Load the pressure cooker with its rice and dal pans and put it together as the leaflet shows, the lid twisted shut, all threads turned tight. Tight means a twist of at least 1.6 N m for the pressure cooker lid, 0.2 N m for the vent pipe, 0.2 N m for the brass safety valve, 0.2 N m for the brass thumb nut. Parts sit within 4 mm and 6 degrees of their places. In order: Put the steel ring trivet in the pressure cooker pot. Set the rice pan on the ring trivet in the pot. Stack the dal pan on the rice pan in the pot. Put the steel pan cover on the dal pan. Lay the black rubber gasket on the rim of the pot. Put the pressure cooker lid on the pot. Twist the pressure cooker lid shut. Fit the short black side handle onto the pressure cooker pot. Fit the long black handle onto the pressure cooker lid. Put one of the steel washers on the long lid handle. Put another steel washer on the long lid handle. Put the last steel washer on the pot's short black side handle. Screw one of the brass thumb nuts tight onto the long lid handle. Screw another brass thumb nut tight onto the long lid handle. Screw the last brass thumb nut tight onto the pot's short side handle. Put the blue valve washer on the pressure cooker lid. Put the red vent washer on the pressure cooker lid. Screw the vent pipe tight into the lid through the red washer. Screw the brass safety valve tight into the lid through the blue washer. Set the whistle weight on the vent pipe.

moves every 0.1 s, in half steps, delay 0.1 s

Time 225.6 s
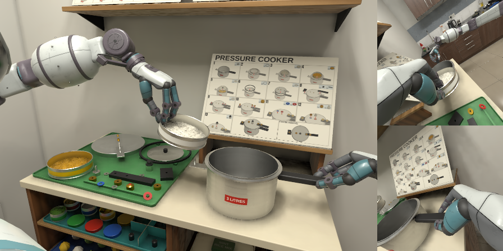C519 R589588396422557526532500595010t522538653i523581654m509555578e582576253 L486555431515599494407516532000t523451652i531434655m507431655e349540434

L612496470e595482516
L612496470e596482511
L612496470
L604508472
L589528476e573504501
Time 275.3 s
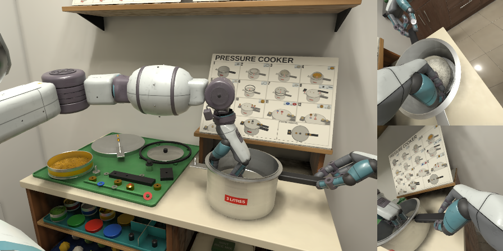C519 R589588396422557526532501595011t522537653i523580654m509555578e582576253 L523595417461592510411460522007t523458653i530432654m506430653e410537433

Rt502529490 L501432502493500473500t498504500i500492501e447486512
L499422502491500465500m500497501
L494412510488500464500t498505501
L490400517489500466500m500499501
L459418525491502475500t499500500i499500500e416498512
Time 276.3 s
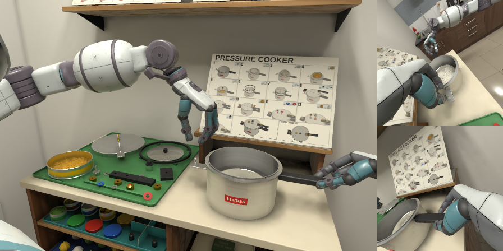C519 R589588396422557526533501595011t522537653i523580654m509555578e582576252 L499568426497600502403497526016t521460653i530424654m506424655e368538437

L387510532498502501500e391520488
L387508532e396516482
L387510532498504501500e399516477
L387510534e395518472
L387508534498502501500e398516467
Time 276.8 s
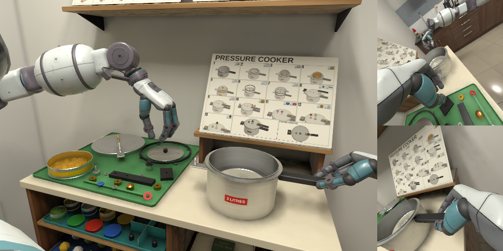C519 R589588396422557526533501595011t522537653i523580654m509555578e582576252 L470570435498600502404498528016t521460653i530424654m506424655e339543432

L387510534e403514464
L387510534498502501500e409512460
L385510535e410514456
L387508534498504501500e415514454
L387508532e419510451
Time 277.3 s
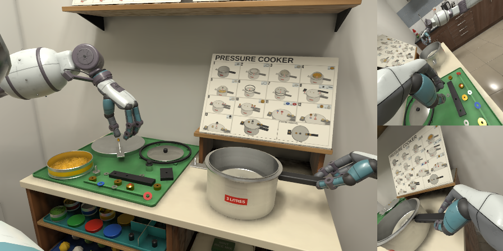C519 R589588396422557526533501595011t522537653i523580654m509555578e582576252 L441572443500600501404499529016t521460653i530424654m506424655e315547421

L387510534e424506450
L387510534498502501500e428504449
L389510534e434506447
L391514533498502501500e441504451
L397518532
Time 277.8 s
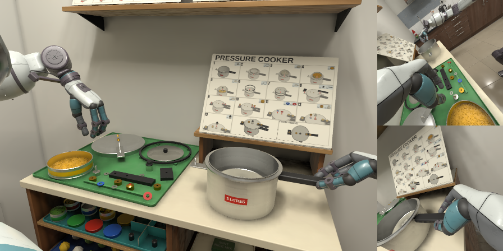C519 R589588396422557526533501595011t522537653i523580654m509555578e582576253 L414574450500600501405500531016t521460653i530424654m506424655e299548410

L402528528
R501502502 L410534526
L419540524
L427544522
L433544520
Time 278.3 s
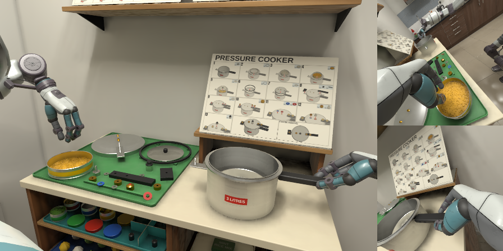C519 R589588396422557526533501595011t522537653i523580654m509555578e582576253 L389584457500600500405500531016t521460653i530424654m506424655e285549396

L441542518500502500500
L450536515
L472524510
L491508505
hold
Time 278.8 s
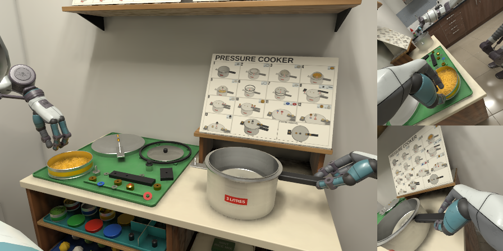C519 R589588396422557526533501595011t522537653i523580654m509555578e582576253 L378591460501600500405501532016t521460653i530424654m506424655e281550391

hold
hold
L502520499499500502500t500502500i500498500m500498500
L504538499t500504500i500496500m500496500
L502546501
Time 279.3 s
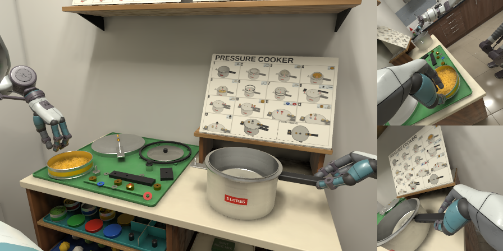C519 R589588396422557526532501595011t522537653i523580654m509555578e582576253 L378595460499600500405500532019t521462653i530422654m505422655e282550391

L501540502
L500536500
L502532499
L500520500
L500508500
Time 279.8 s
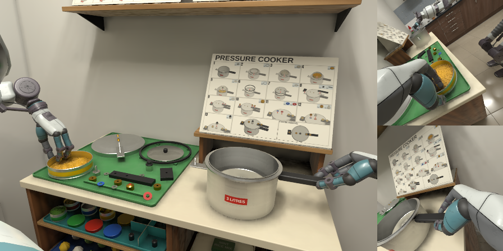C519 R589588396422557526532501595011t522537653i523580654m509555578e582576253 L378603460499600500405500532024t521464653i530420654m505420655e282550391

hold
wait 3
L500504500
L500510500
L500514500
L500500500
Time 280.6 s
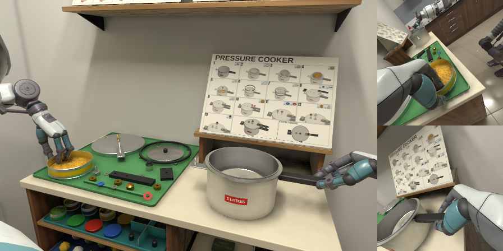C519 R589588396422557526532501595011t522537653i523580654m509555578e582576253 L379604460500600500405500532023t521464653i530421654m506421654e281550391

L501500502m500499500
Li500499501
Li500499500
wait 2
L501498502
Li501499501
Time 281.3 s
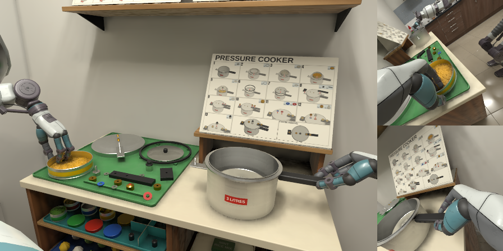C519 R589588396422557526532501595011t522537653i523580654m509555578e582576253 L379604460499600500405500532024t521464653i530420654m505420654e282551391

L500498500
hold
Li500501500
hold
Lt500498500i499504499m500502500
Lt500495500i499507499m500505500
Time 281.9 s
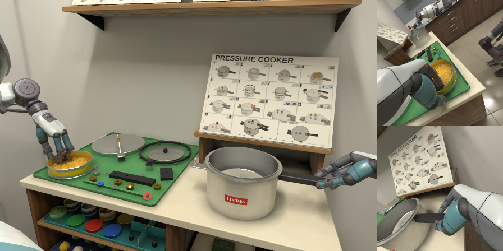C519 R589588396422557526532501595011t522537653i523580654m509555578e582576253 L379603460499600500405500532023t521464653i530421655m506420654e281550391

Lt500495500i500506500
Lt500495500i500504500m500505500
Lt500495500i500505500m500505500
Lt500495500i500505500m500505500
Lt500495500i500505500m500505500
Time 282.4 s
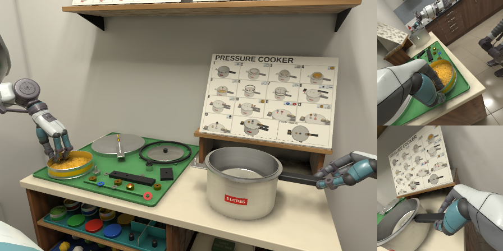C519 R589588396422557526532501595011t522537653i523580654m509555578e582576253 L378603460499600500405500532008t521456653i530429655m506428654e281550391

Lt500495500i500505500m500505500
Lt500495500i500505500m501500500
Lt501489496i500506497m501504498
Lt503478491i499513494m501508496
Lt504470485i499519490m500511494
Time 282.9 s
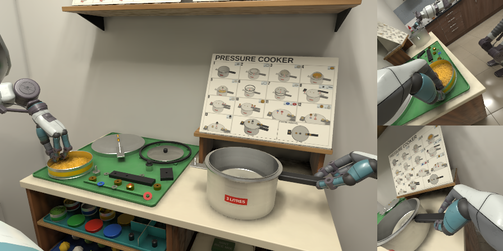C519 R589588396422557526532501595011t522537653i523580654m509555578e582576253 L378603460499600500405500532000t521452653i530433655m506430655e281550391

L501496502t504471487
L502484501499500496500t504471487m500511495
L503468503498498492500
R500500500 L503452503495498491500
L503440503495500489500
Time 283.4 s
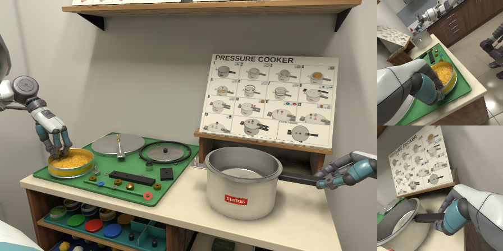C519 R589588396422557526532501595011t522537653i523580654m509555578e582576253 L379598461504600498405504532000t521451652i529433654m505431654e281550391

L506430500494500487500
L514424496494500485500
L532424489494500487500t504473489i499522491m502512494
L558432484497500488500
L583444478
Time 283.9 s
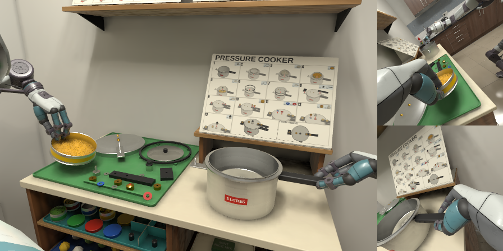C519 R589588396422557526533501595011t522537653i523580654m509555578e582576253 L386579459514599495406515531000t521449652i525432655m506431655e283549393

L597454474t503474489i504523490
L602456471
L604456470e544498548
L604458470t498473488i494521490e548492549
L602458471
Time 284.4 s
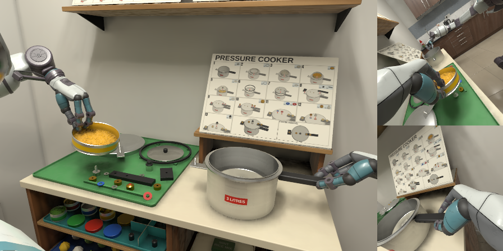C519 R589588396422557526532501595011t522537653i523580654m509555578e582576253 L412568452515599494406516532000t524450653i533432655m507430655e294549405

L602460473
L604464472t504474489i503523490
L606470470e567492550
L608474469e573488549
L610476469t501473488i495520491m500513493e575486546
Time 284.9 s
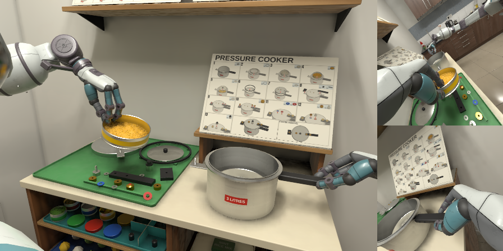C519 R589588396422557526532501595011t522537653i523580654m509555578e582576253 L440560444514599494406516531000t523451653i536434655m507430656e312547419

L610482469e578486543
L608490469e579492541
L610492469e583488538
L610498469
L610496471
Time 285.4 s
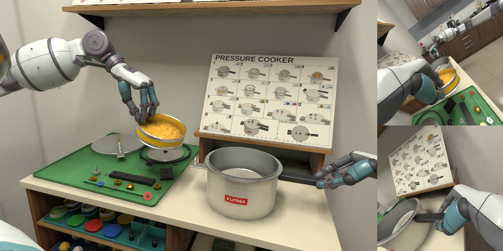C519 R589588396422557526532501595011t522537653i523580654m509555578e582576253 L469557436515599494406516532000t522450652i533433655m507430655e334544430

L610496471e588492528
L610496471e589486524
L610496471e594486520
L610496471t503473489i496521490m500514493e595484516
L610496471
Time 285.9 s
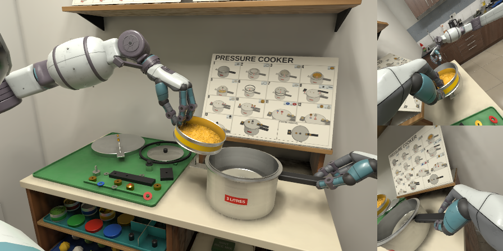C519 R589588396422557526532501595011t522537653i523580654m509555578e582576253 L498556429515599494406516532000t522450652i532433655m507430655e360540437

L608498471
L606504472e596490503
L599510474e587492500
L571526481e558506499
L539542490e529516500
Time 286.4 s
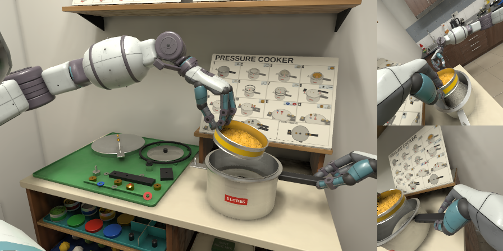C519 R589588396422557526532501595011t522537653i523580654m509555578e582576253 L523558421515599494406516532000t522450653i530433655m507431655e383538437

L512532499e502516501
L501512502
hold
hold
hold
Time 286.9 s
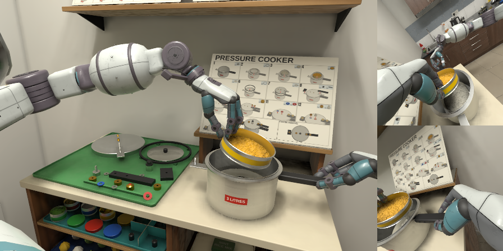C519 R589588396422557526533501595011t522537653i523580654m509555578e582576253 L525563421515599494406516531000t522450653i530433655m507431655e384540438

L497524490501500498500
L493548481
L493560483
L496552493
L499544496e494520502
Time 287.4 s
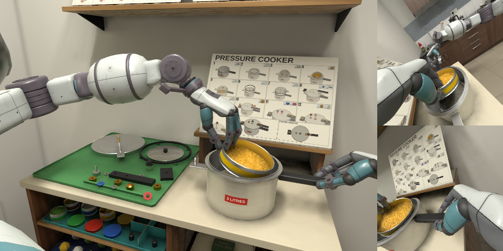C519 R589588396422557526533501595011t522537653i523580654m509555578e582576253 L524574419516599495407516531000t522450653i530433655m507431655e382545438

L499536498501500502500e498508501
L500524500505500511500e514488498
L502516501508500521500
L504514501510500528500
L506518500511500534500
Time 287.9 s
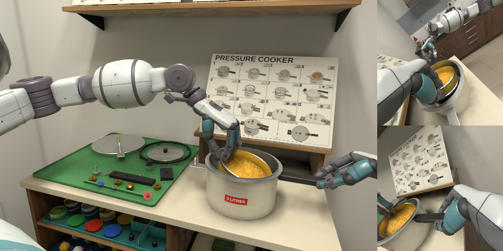C519 R589588396422557526533501595011t522537653i523580654m509555578e582576253 L524581419502600499405502532000t522451653i530433655m507432655e388542437

L506514500514500538500
L506514500514500538500e574450482
L506512500513500532500
L504510501511500524500
L502504499506500515500t505471487
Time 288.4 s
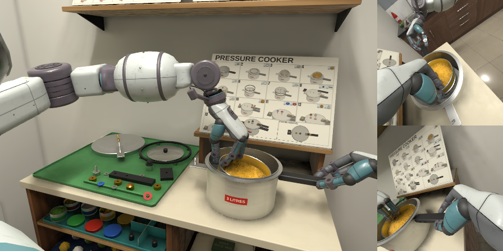C519 R589588396422557526532501595011t522537653i523580654m509555578e582576253 L524584419474596509409472531000t522452653i530435654m507433654e404533434

L500500500
hold
hold
L503502505502500501500
L505502509503500505500
L505510509505500511500
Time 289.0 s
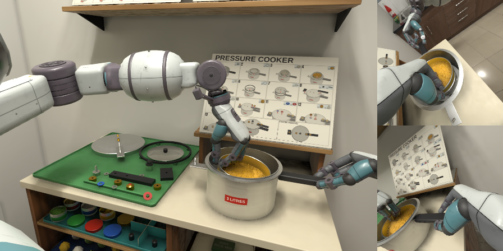C519 R589588396422557526533501595011t522537653i523580654m509555578e582576253 L524585420471595510410469530000t522453653i530435654m507433654e407532433

L501516504506500515500i499517492
L501514502
L500506500502498506500
hold
hold
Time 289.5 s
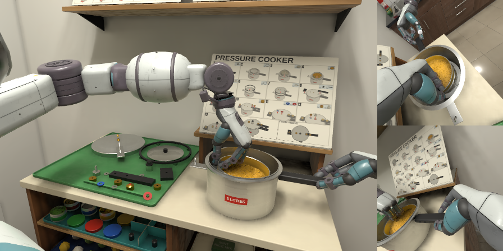C519 R589588396422557526533501595011t522537653i523580654m509555578e582576253 L524587421464593512412462530000t522454654i530436653m507433654e411532432

Rt503530489i505470489
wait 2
L499502498
L499502496
L499506496503500503500i499515493m500511494
L499510498503500505500
L500514500502500508500
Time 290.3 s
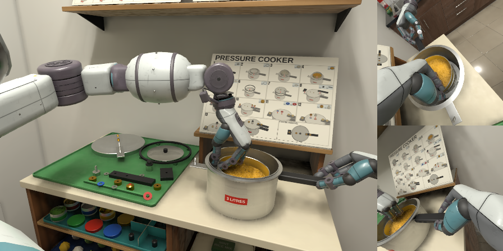C519 R589588396422557526533501595011t522537653i523581654m509555578e582576252 L524588420464592513413461530000t522454654i530436653m507433654e411532432

L500512500502500508500
L500510500
hold
hold
L501502502501498504500t505467486i499514494m499510495
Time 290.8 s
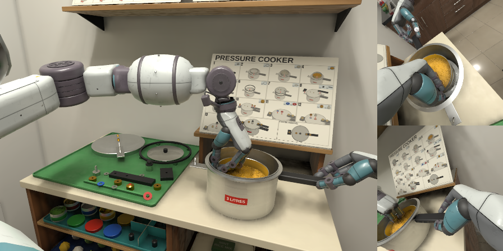C519 R589588396422557526533501595010t522537653i523581654m509555578e582576252 L524589420462591514414460530000t522455654i530436653m507433653e412532432

hold
hold
Lt503482494i499507497m500505498
L501502502t501500500i500499500m501500500
L501500502m501499500e509488495
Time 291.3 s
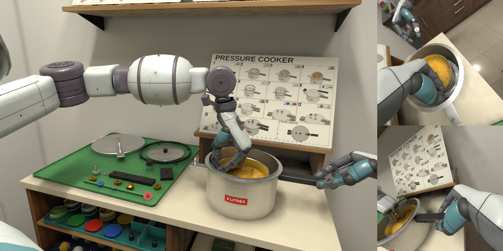C519 R589588396422557526533501595011t522537653i523581654m509555578e582576252 L524590420462591513414459530002t522457654i530436653m506433653e412532432

L502496499t500500499i500499500e509488495
L502492499i500499500m500499500e507490496
L502488499500500500500t500500499m500498500e499492498
L502468499498500492500t500504500i500495500m500495500e486486502
R500502500 L499452498496500485500t500504500i500492501m500493501
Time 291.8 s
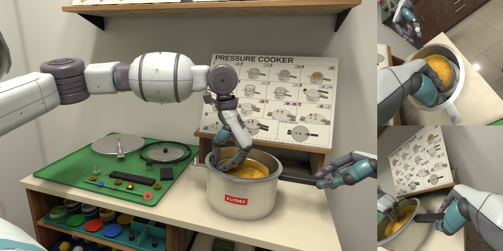C519 R589588396422557526533501595010t522537653i523581654m509555578e582576252 L524587420462592513413460529008t522459653i531433653m507430653e412530431

L500434500491500473500t499503500i500492501m499495501
L499432502487500466500t499500500i499495501m499497501
L494434510486500462500e430512519
L487438520486498464500t500499500
L468460550491492473500t500499500i500499500m500499500
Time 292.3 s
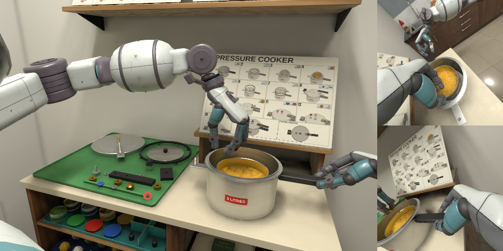C519 R589588396422557526533501595010t522537653i523581654m509555578e582576253 L524570421489599504406489531016t521461654i530425655m506424654e396531435

L449488580494488485500
L438506600496486493500e422524511
L436510600497486495500e429514507
L438512600499486498500e435512503
L437510598499484498500e440512501
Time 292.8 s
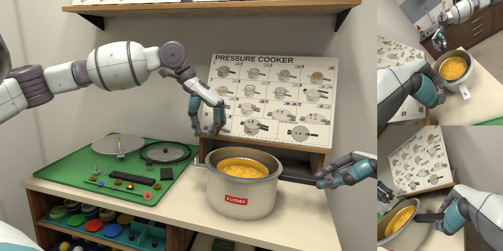C519 R589588396422557526533501595010t522537653i523581654m509555578e582576252 L509569444498600501402498520016t521461654i530424655m506424654e377536437

L437514598499484498500e444516500
L439514595499486498500e446516498
L441524590499490498500e454518498
L445532581502490499500
L449544572502492499500
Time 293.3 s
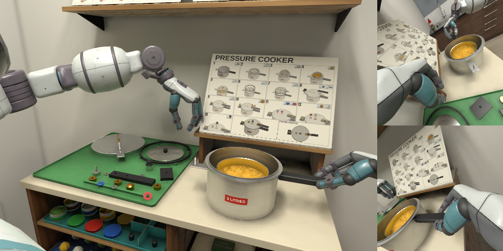C519 R589588396422557526533501594010t522537653i523581654m509555578e582576252 L493575468500600500400500509016t521461654i530424655m506424654e364541437

L455548564
L459556556500498500500
L463558549e481522499
L464558545
L464556543
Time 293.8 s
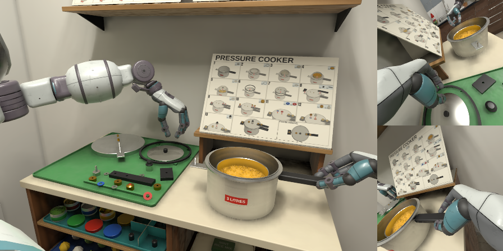C519 R589588396422557526533501595010t522537653i523581654m509555578e582576252 L482588482500600500400500507016t521461654i530424655m506424654e358548437

L469554537
L474548534
L485528521
L494510508
L500500500
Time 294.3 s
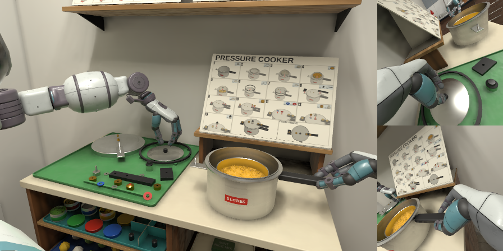C519 R589588396422557526533501595010t522537653i523581654m509555578e582576252 L477598489500600500400500507016t521461654i530424655m506424654e356553437

hold
hold
L498520501t500501500i500499500m500499500
L496536501t500504500i500495500m500495500e496508499
L496532501t500508500i500492500m500492500
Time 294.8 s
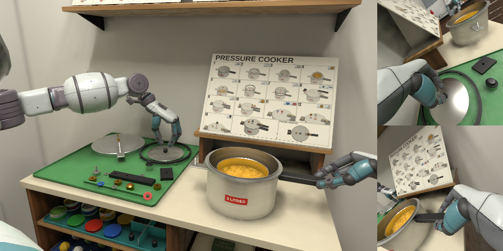C519 R589588396422557526533501595010t522537653i523581654m509555578e582576253 L476602489500600500400500507019t521462654i530422655m506422654e356555436

L499510502
L500502500m500497500
hold
hold
L500504500
L500508500
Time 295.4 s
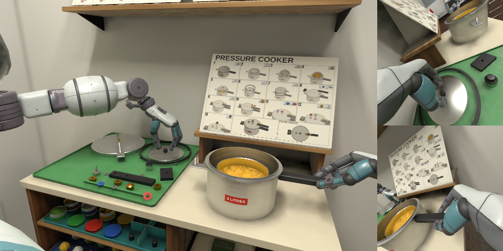C519 R589588396422557526533501595010t522537653i523581654m509555578e582576252 L476603489500600500400500507032t521468653i530416655m506416654e355555436

L500512500
L500512500
L500510500
L500510500
L500510500
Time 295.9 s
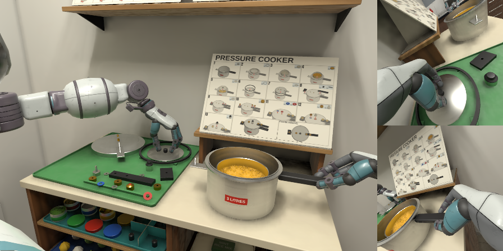C519 R589588396422557526533501595010t522537653i523581654m509555578e582576252 L476606489500600500400500507032t521468653i530416655m506416654e355556436

L500512500
L500500500
hold
R500500500
hold
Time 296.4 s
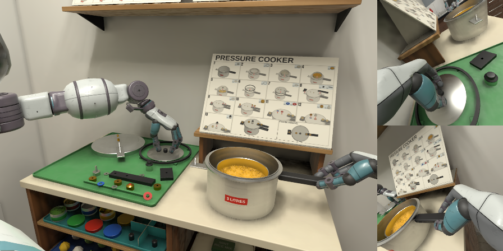C519 R589588396422557526533501595010t522537653i523581654m509555578e582576252 L476606489500600500400500507032t521469653i530416655m506416654e355556436

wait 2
Lt500495500i500503500m500503500
Lt500493500i500505500m500505500
Li500505500m500505500
Lt500494500i500505500m500505500
Lt500495500i500505500m500505500
Lt500495500i500506500m500505500
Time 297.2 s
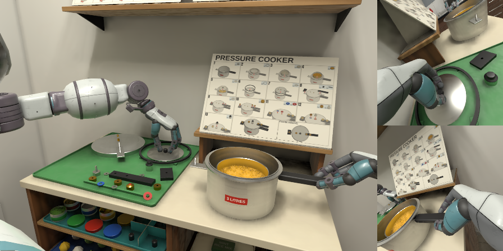C519 R589588396422557526533501595010t522537653i523581654m509555578e582576252 L476606489500600500400500507020t521462654i530422655m506422654e355556436

Lt500494500i500506500m500505500
Lt500500499i500506500m500505500
Lt500500499i500501499m500505500
Li500500499m500505500
L501502502m500505500
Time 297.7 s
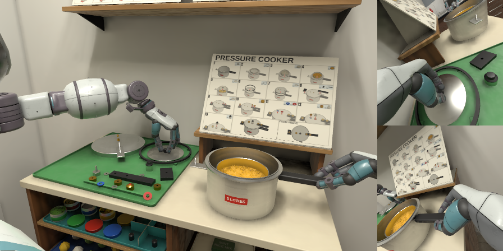C519 R589588396422557526533501595010t522537653i523581654m509555578e582576252 L476606489500600500400500507011t521460653i530427655m506430655e355556436

Lt501495499i500504499m500501499
Lt501486496i500511497m500502498
Lt502478493i499515495m500504497
L500490500t502478493i499515495m500505497
L500466500t502484495i499511496m500503498
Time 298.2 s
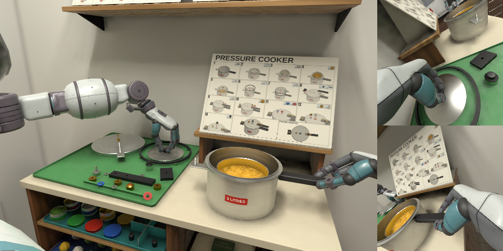C519 R589588396422557526533501595010t522537653i523581654m509555578e582576252 L476606489500600500400500507007t521457653i530428655m506433654e355556436

L497442490500502500500
L494430471500504500500t502484495i500513496
L486432446500510500500t502482494i500515495m501504499e472468495
L479440421500516500500t502480493i499516494m501505498e463472493
L475446405498518501500t503478492i498516493e454476490
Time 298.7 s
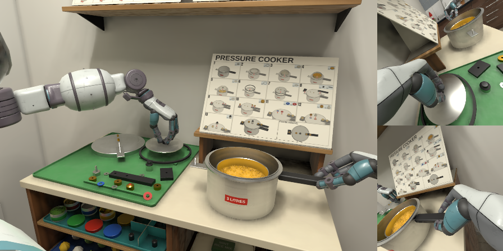C519 R589588396422557526533501595010t522537653i523581654m509555578e582576252 L474591482500600501401500512006t521457653i531429655m506432654e350550435

L475450399498520501500
L479448398498520501500
L489450395498518501500
L508452398496516501500e498480499
L534456404496512501500e524476506
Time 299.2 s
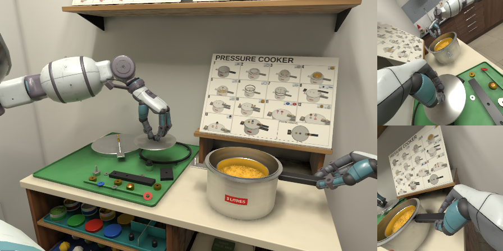C519 R589588396422557526533501595010t522537653i523581654m509555578e582576252 L470578455500600501404500527006t521456653i529428655m506433654e342546433

L561464411498508501500e544476511
L578470419e562480514
L586472427e576476515
L589474431e582476513
L592476434e586474510
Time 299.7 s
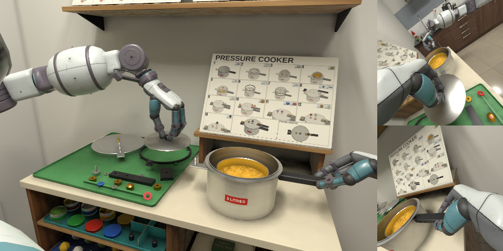C519 R589588396422557526533501595010t522537653i523581654m509555578e582576252 L487570434500600500405500532006t521456653i529428655m506433654e358539436

L596482439
L600484448
L606492455e599484500
L608496463e602482495
L612500470e605486490
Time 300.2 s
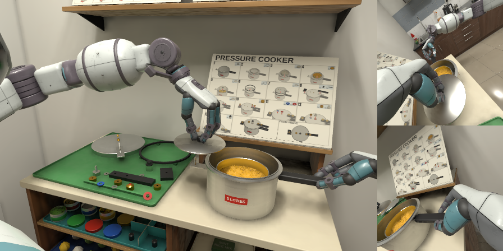C519 R589588396422557526533501595010t522537653i523581654m509555578e582576252 L514566420499600500405500532006t521456653i529428655m506433654e384535437

L609508475e602494487
L601520477
L578536483
L545546492
L516544498
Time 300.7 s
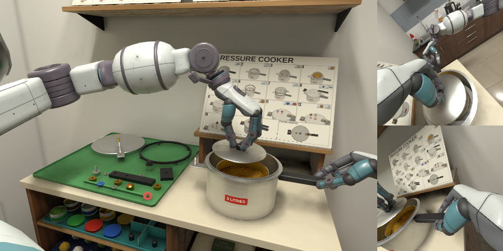C519 R589588396422557526533501595010t522537653i523581654m509555578e582576252 L538571414499600499405499532006t521456653i529428655m506433654e405536434

L501526502
hold
hold
hold
L498512499
